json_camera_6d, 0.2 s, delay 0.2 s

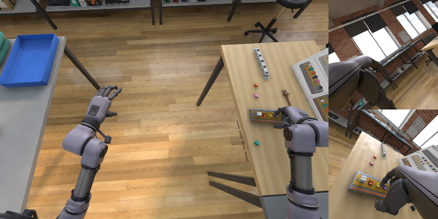R 512 51 648, 0 36 93, 39 -86 33, 23, tips 15 20 124, 23 73 125, 5 43 73, -11 40 65, -27 37 59. L -212 -34 630, 22 -27 94, -20 93 32, 96, tips 15 12 123, 26 -105 124, 5 -106 125, -16 -106 122, -40 -102 103. Base. Camera 683, 0 -36 -93
{"right": {"position": [0.512, 0.051, 0.648], "rotation": [-0.921, -0.362, 0.145, 0.390, -0.859, 0.332], "gripper": 0.023, "thumb": [0.015, 0.020, 0.124], "index": [0.023, 0.073, 0.125], "middle": [0.005, 0.043, 0.073], "ring": [-0.011, 0.040, 0.065], "little": [-0.027, 0.037, 0.059]}, "left": {"position": [-0.212, -0.034, 0.630], "rotation": [0.954, 0.258, -0.153, -0.200, 0.927, 0.317], "gripper": 0.096, "thumb": [0.015, 0.012, 0.123], "index": [0.026, -0.105, 0.124], "middle": [0.005, -0.106, 0.125], "ring": [-0.016, -0.106, 0.122], "little": [-0.040, -0.102, 0.103]}, "base": [0.000, 0.000, 0.000]}

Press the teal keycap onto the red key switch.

{"right": {"position": [0.547, 0.078, 0.640], "rotation": [-0.898, -0.409, 0.163, 0.441, -0.837, 0.325], "gripper": 0.023, "thumb": [0.015, 0.020, 0.124], "index": [0.023, 0.073, 0.125], "middle": [0.005, 0.043, 0.074], "ring": [-0.011, 0.040, 0.066], "little": [-0.027, 0.037, 0.059]}, "left": {"position": [-0.212, -0.034, 0.630], "rotation": [0.955, 0.256, -0.151, -0.199, 0.927, 0.317], "gripper": 0.096, "thumb": [0.015, 0.012, 0.123], "index": [0.026, -0.105, 0.124], "middle": [0.005, -0.106, 0.125], "ring": [-0.016, -0.106, 0.122], "little": [-0.040, -0.102, 0.103]}, "base": [0.000, 0.000, 0.000]}
